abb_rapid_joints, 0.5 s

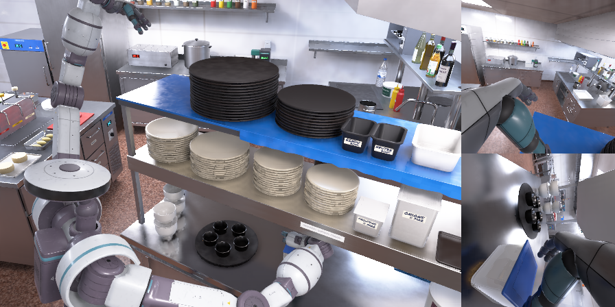R joints 77 36 -58 57 -60 65 48, 910 -210 121, 64 38 -67, -46 89 6, 102, tips 22 -3 154, 30 119 155, 6 119 154. L joints 168 46 -88 52 79 -106 64, 554 531 1022, 51 -36 -78, -59 -81 -1, 119, tips 21 14 152, 30 -130 154, 6 -130 154. Torso joints 540. Camera -107 -1055 1327, 51 70 -49, 81 -58 1
T_ROB_R: MoveAbsJ [77.0,36.1,-58.3,56.6,-59.9,64.5,47.8], vmax, fine, tool0;
T_ROB_R: g_MoveTo 101.6;
T_ROB_R: Set_thumb [21.7,-3.0,153.6];
T_ROB_R: Set_index [30.1,119.4,154.8];
T_ROB_R: Set_middle [6.1,118.7,154.1];
T_ROB_L: MoveAbsJ [168.2,46.3,-88.4,51.6,78.6,-105.8,64.4], vmax, fine, tool0;
T_ROB_L: g_MoveTo 119.0;
T_ROB_L: Set_thumb [21.4,13.6,151.9];
T_ROB_L: Set_index [29.9,-129.6,153.6];
T_ROB_L: Set_middle [5.8,-130.1,154.5];
Set_torso [539.9];

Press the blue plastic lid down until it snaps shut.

T_ROB_R: MoveAbsJ [77.0,36.2,-58.3,56.7,-59.9,64.5,47.9], vmax, fine, tool0;
T_ROB_R: g_MoveTo 86.1;
T_ROB_R: Set_thumb [21.7,3.7,153.6];
T_ROB_R: Set_index [29.0,111.3,154.7];
T_ROB_R: Set_middle [6.1,112.8,153.9];
